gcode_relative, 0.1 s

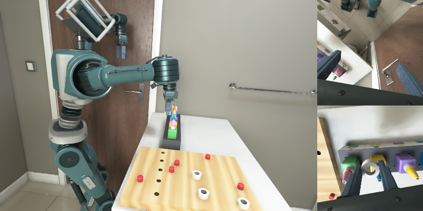R 420 -213 171, 0 -1 -100, 41 91 -1, 33. L 265 147 427, 0 0 -100, 0 100 0, 110. Base. Camera -46 -980 479, 45 84 -29, 89 -45 7

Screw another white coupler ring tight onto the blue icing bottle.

T1 G91 G1 X9.6 Y10.2 Z3.2 A0.3 B-0.4 C4.1 S25.0
